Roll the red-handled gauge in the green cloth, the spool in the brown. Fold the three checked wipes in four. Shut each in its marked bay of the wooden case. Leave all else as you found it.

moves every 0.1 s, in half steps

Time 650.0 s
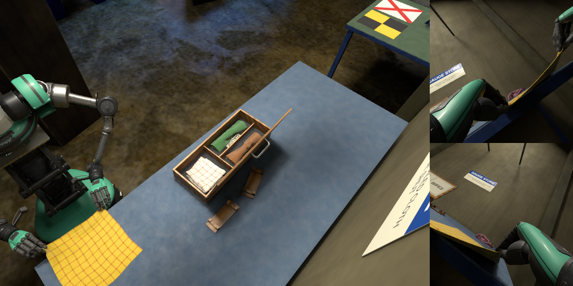C555 R328799324579550465546414479000t510544624i518548625m503553628r488544621l472549609e214747324 L373810374538548421479588543000t516458625i523448626m504452626r487453622l473451609e374752480

R502480496501500504500 L505450493504500502500e508466517
R502474496501500504500 L508440491507500502500e509458521
R502466493501500504500 L510430487508500504500e509456524
R505462491502500506500 L511426486508500504500e507458528
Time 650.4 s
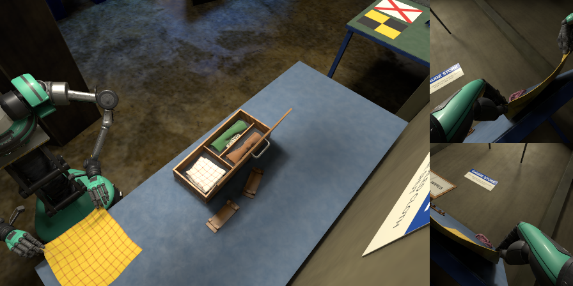C555 R329794323578553465548415478000t510544624i518548625m503553628r488544621l472549609e212744324 L375798372537552423478585547000t516458625i523447626m504452626r487453622l473451609e376745484

R506458488503500507500 L515424483508502504500e504458525
R507452487505502506500 L518426481508502504500e504460520
R509448485505504506500 L521428478508502504500e503460513
R515442483506506508500 L524430473509502505500
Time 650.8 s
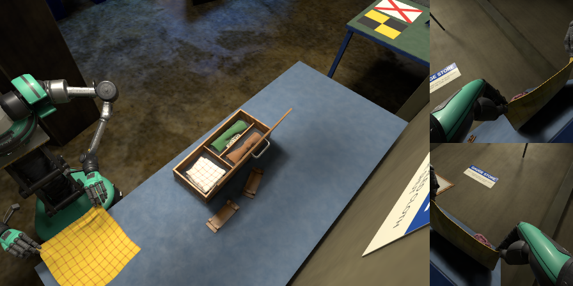C555 R330785320575557466552418475000t510544624i518548625m503553628r488544621l472549609e209739324 L378784368535558426476582552000t516457625i523447626m504452626r487453622l473451609e377737488

R519436479506506511500 L530430468509502505500
R520434476508506509500e502464496 L534432465509504505500
R520430476508506509500 L535434461510504502500
R518428478508508509500 L536434458510502502500
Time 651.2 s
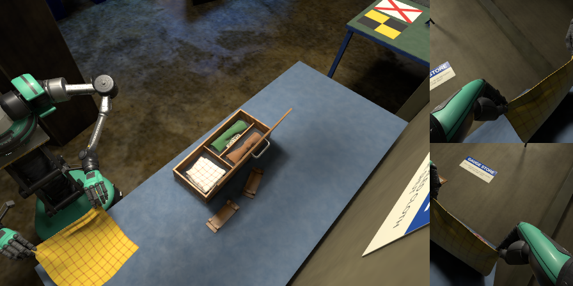C555 R334772316569564466555423468000t510544624i518548625m503553628r488544621l472549609e209733323 L385770361531564429475577558000t516457625i523447626m504452626r487453622l473451609e377729487

R516432479508508509500 L533438455511502504500
R513434482508508509500 L530438455508504504500e502450468
R509436482508510509500 L528438455508506504500
R505438483510512510500 L526438453508506504500
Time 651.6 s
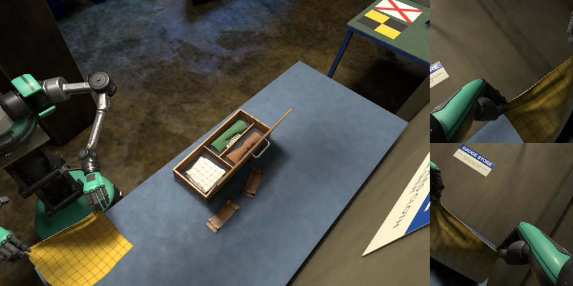C555 R337759312563570466558429461000t510544624i518548625m503553628r488544621l472549609e210726323 L391758351527569433474572564000t516457625i523447626m504452626r487453622l473451609e378719481

R502438480512512508500e508458501 L524436450507506502500
R499440480512512506500 L520440448508506501500t501478491
R496440480512514506500 L517440445508506501500
R493446482512514508500 L516444443508506504500
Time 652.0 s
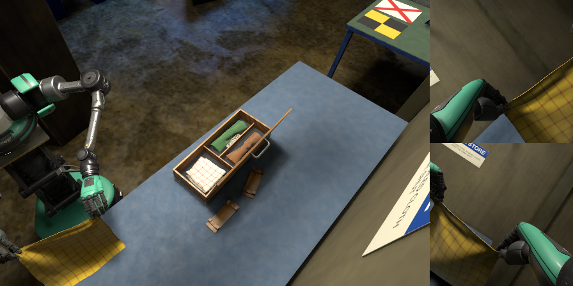C555 R337747308556576467558435450000t510544624i518548625m503553628r488544621l472549609e212719323 L395746341522573436476568570000t516457625i523447626m504452626r487453622l473451609e376708470

R495446484512512508500 L518446442507506502500
R496450485511512507500 L518448439508508501500
R498452491512514506500 L517454438508508501500
R497456497514516504500t507520492 L515456436507508502500
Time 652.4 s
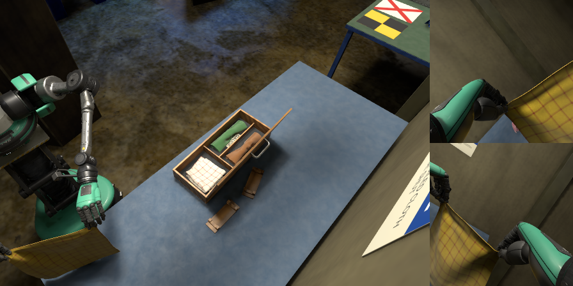C555 R336737305550581469556443440000t510544624i518548625m502553628r488544621l472549609e214714323 L399736328517577439479563575000t517457625i523447626m504452626r487453622l473451609e369696456

R498462501515518506500e523470502 L514462435507508502500
R498466504515520506500e527466504 L512464432506508501500
R499470506515520503500 L506468431504508499500
R498472507514518501500 L506472434504508499500e461534413
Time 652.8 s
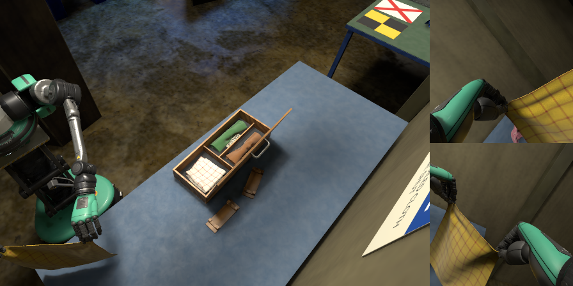C555 R336730305543586472548452427000t510544624i518548625m502553628r488544621l472549609e218708324 L401729314512580442483559579000t517456625i523447626m504452626r487453622l473451609e359694437

R499478508513516503500 L502478442503506500500e470550424
R499484508510512502500 L504486453503504500500e474564433
R501490507507508502500 L504490466
R498492504503506500500 L504492479500502500500
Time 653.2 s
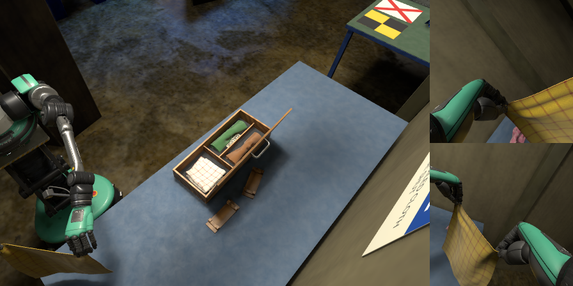C555 R335726307540588475542458420000t510544624i518548625m502554628r488544621l472549609e222705325 L402726304510582444487557581000t517456625i523447626m504452626r487453622l473451609e353705422

hold
R498498501
hold
L503498500
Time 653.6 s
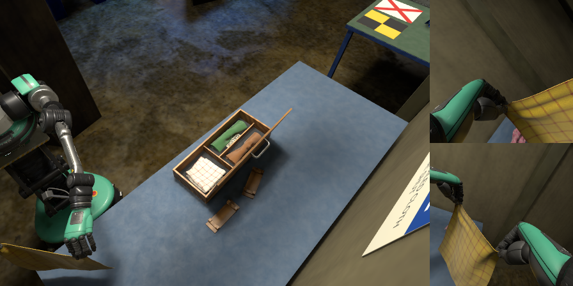C555 R335726307539588474541458419000t510544624i518548625m502554628r488544621l472549609e222704325 L402726303509582444487557581000t517456625i523447626m504452626r487453622l473451609e351709420

hold
hold
hold
hold
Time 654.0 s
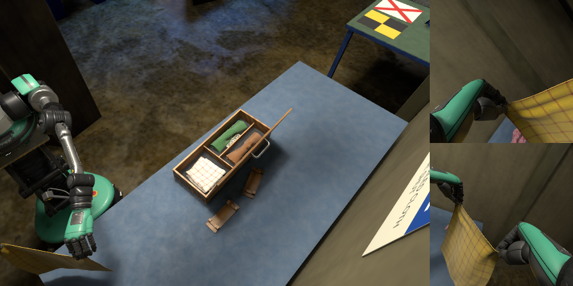C555 R335726307539588475541458419000t510544624i518548625m502554628r488544621l472549609e222704325 L402726303509582444487557581000t517456625i523447626m504452626r487453622l473451609e351710419

hold
hold
hold
hold
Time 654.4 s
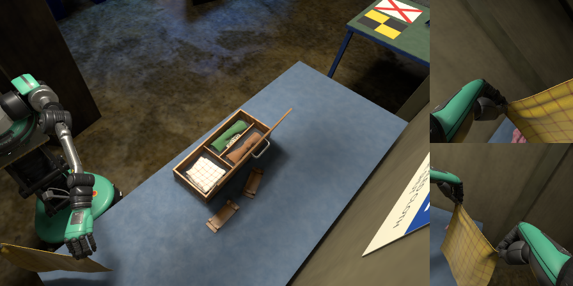C555 R335726307539588475541458419000t510544624i518548625m502554628r488544621l472549609e222704325 L402726303509582444487557581000t517456625i523447626m504452626r487453622l473451609e351710419

hold
hold
B500501499
B500506495
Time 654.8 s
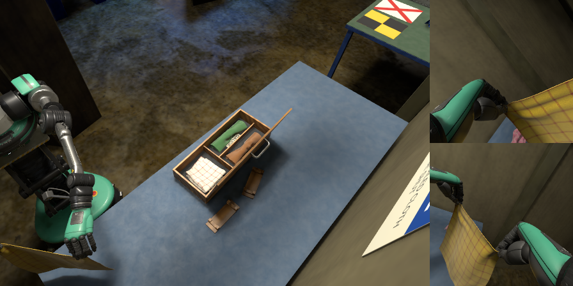C555 R335726307539588474541458419000t510544624i518548625m502554628r488544621l472549609e222704325 L402726303509582444487557581000t517456625i523447626m504452626r487453622l473451609e351710419

B500514490
B501522485
B501529480
B501535475
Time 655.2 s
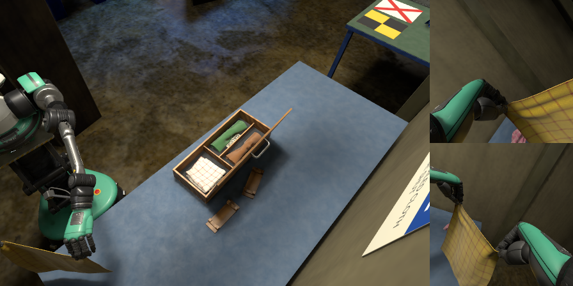C555 R335726310538588473538458417000t510544624i518548625m502554628r488544621l472549609e223704332 L402726303507582443490557582000t517456625i523447626m504452626r487453622l473451609e356710421

B501542470
B502548465
B503553461
B503558458
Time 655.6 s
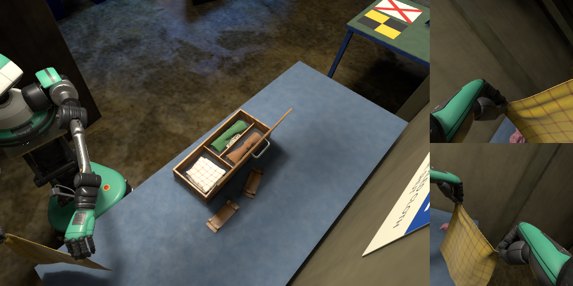C555 R336726316536588469530458414000t510544624i518548625m502554628r488544621l472549609e227704349 L402726302502582443498557582000t516456625i523447626m504452626r487453622l473451609e367710425

B503563455
B504567453
B504569451
B504571449
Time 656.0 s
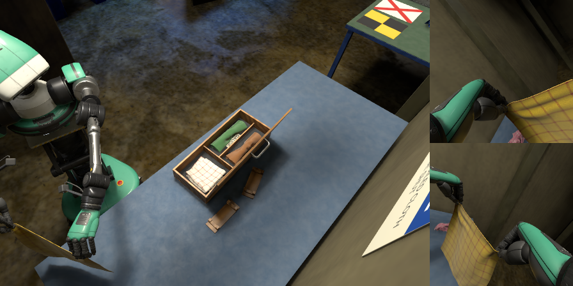C555 R339726325531588465518458411000t510544624i518548625m502554628r488544621l472549609e235704372 L402725303494582443509557582000t516456625i523447626m504452626r487453622l473451609e384710428

B504572448
B505572448
B504571448
B504570449
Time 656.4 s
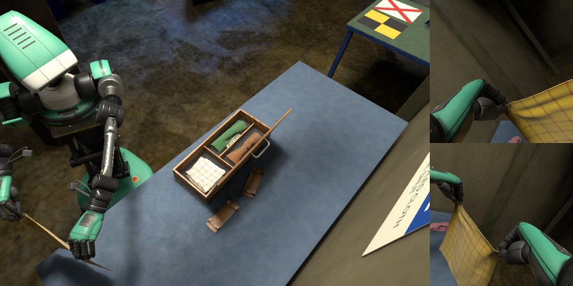C555 R343726333526588461505458409000t509544624i518548625m502554628r488544621l472549609e247704395 L402726302485582445521557579000t516456625i523447626m504452626r487453622l473451609e403710429

B504569451
B504566453
B503562456
B503557459
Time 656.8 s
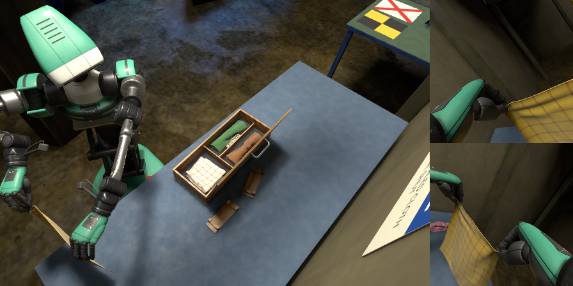C555 R348726341520588458492458409000t509544624i518548625m503554628r488544621l472549609e261704415 L403726302478582447532557576000t516456625i523447626m504452626r487453622l473451609e420710428

B502552462
B502547466
B502541471
B501534476
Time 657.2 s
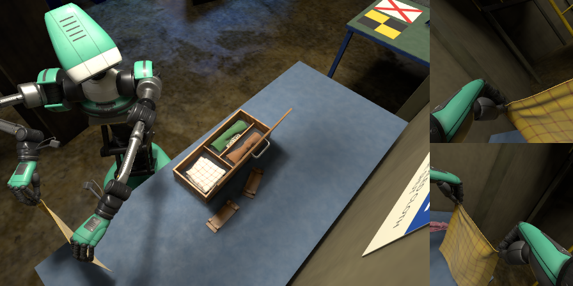C555 R352726346516588456483458411000t509544624i518548625m503554628r488544621l472549609e273704429 L403726302473582450539557572000t516456625i523447626m504452626r487453622l473451609e433710425

B500527481
B500520486
B501512491
hold
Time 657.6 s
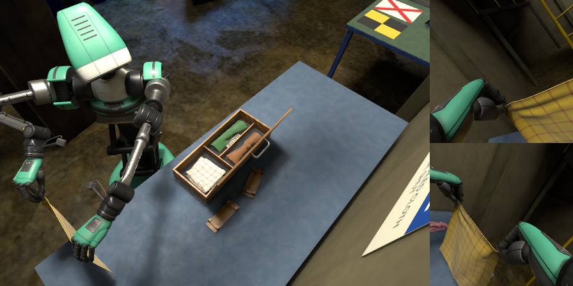C555 R355726348514588455479458412000t509544624i518548625m503554628r488544621l472549609e279704434 L403726302471582451542557570000t516456625i523447626m504452626r487453622l473451609e438710424

hold
hold
hold
hold
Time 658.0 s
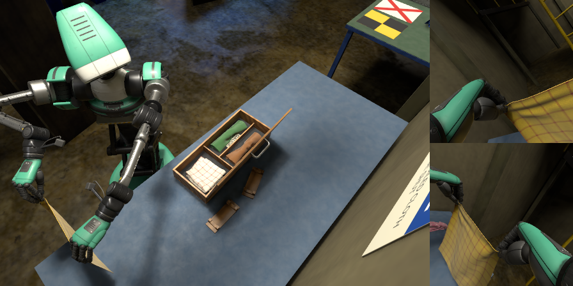C555 R354726348514588455479458411000t509544624i518548625m503554628r488544621l472549609e279704434 L402726302471582451542557570000t516456625i523447626m504452626r487453622l473451609e438710424

hold
hold
hold
hold
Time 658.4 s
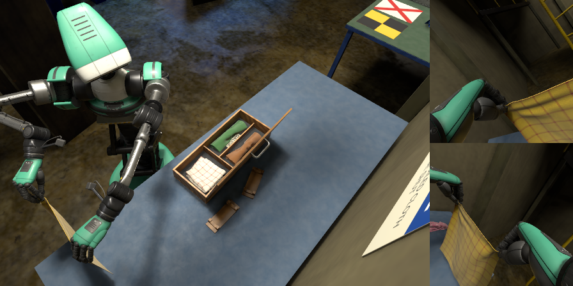C555 R354726348514588455479458411000t509544624i518548625m503554628r488544621l472549609e279704434 L402726302471582451542557570000t516456625i523447626m504452626r487453622l473451609e438710424

hold
hold
hold
hold
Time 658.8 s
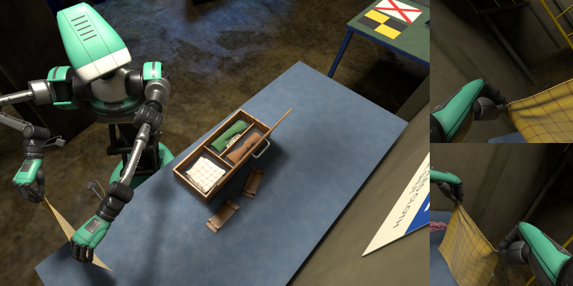C555 R354726348514588455479458411000t509544624i518548625m503554628r488544621l472549609e279704434 L403726302471582451542557570000t516456625i523447626m504452626r487453622l473451609e438710424

hold
hold
hold
hold
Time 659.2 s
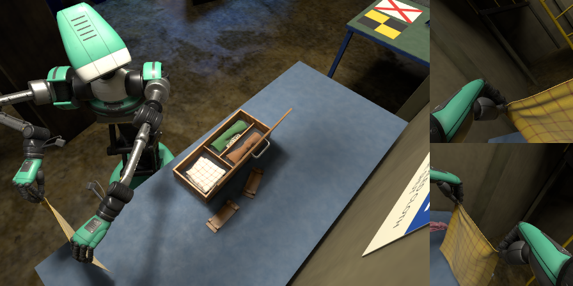C555 R354726348514588455479458411000t509544624i518548625m503554628r488544621l472549609e279704434 L402726302471582451542557570000t516456625i523447626m504452626r487453622l473451609e438710424

R500504500 L500504500
R502512499500502500500 L500512500498500501500
R504524499 L502526499
R507534499501504502500 L502534499497502503500
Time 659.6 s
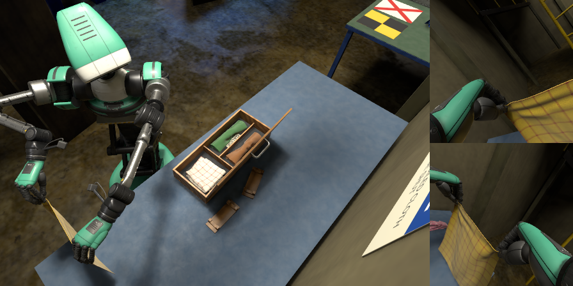C555 R355730348513588455478458412000t509544624i518548625m503554628r488544621l472549609e279705434 L403729301470581450542558570000t516456625i523447626m504452626r487453622l473451609e440709424

R510544502 L502546499497502503500e530516499
R511550504500504500500 L504550502e540518499
R512552508 L509552508500502500500
R514550514 L514548514
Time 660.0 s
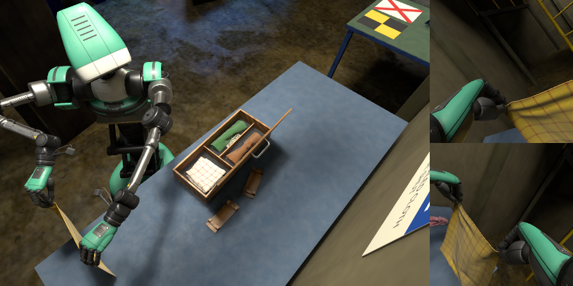C555 R357740349512589455476459412000t509544624i518548625m503554628r488544621l472549609e280708431 L404739302469581450542559569000t516456625i523447626m504452626r487453622l473451609e447712424

R520538522 L521538519502502499500
R527526527 L527526524502502499500
R533516535e517492489 L535516534502502499500
R537514539e523488487 L540514540
